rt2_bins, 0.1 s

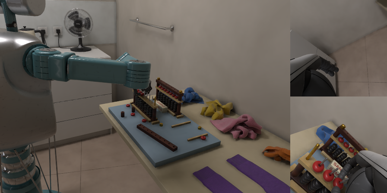R 533 -305 911, 0 0 -100, 91 -40 0, 9, tips 17 30 106, 18 63 108, 6 45 62. L 317 345 825, -14 -1 -99, -99 0 14, 96, tips 15 12 123, 21 -106 124, 4 -106 125. Base. Camera -330 -959 1385, 74 54 -40, 61 -79 4

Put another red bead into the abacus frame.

0 128 128 128 128 128 128 255 128 128 128 128 129 128 128 128 128 128 128 128 128 128 128 0 128 128 128 128 128 128 128 128 128 128 128 128
